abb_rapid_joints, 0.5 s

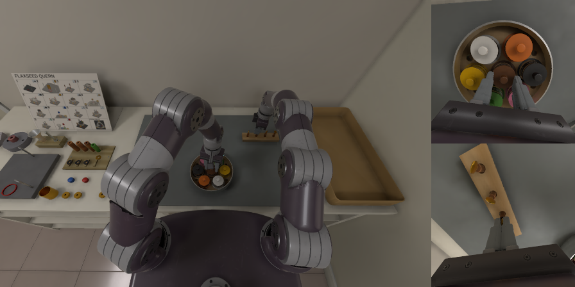R joints 5 57 20 51 6 51 -86, 595 -222 76, 2 7 -100, -98 21 0, 4. L joints -27 34 26 94 3 33 10, 381 16 77, -13 4 -99, 26 97 0, 38. Torso joints 726. Base. Head 0 55. Camera 16 -1 791, 57 0 -82, 0 -100 0
T_ROB_R: MoveAbsJ [5.3,56.9,19.8,51.2,5.5,51.4,-86.5], vmax, fine, tool0;
T_ROB_R: g_MoveTo 4.0;
T_ROB_L: MoveAbsJ [-27.3,34.1,26.4,94.1,2.9,33.0,9.6], vmax, fine, tool0;
T_ROB_L: g_MoveTo 38.2;
Set_torso [725.7];
Set_base [0.0,0.0,0.0];
Set_head [0.0,55.0];

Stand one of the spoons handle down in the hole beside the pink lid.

T_ROB_R: MoveAbsJ [2.3,44.4,21.1,59.5,5.3,53.7,-80.0], vmax, fine, tool0;
T_ROB_R: g_MoveTo 5.9;
T_ROB_L: MoveAbsJ [-19.9,24.1,24.8,100.7,3.2,37.9,12.5], vmax, fine, tool0;
Set_base [0.0,0.1,0.0];
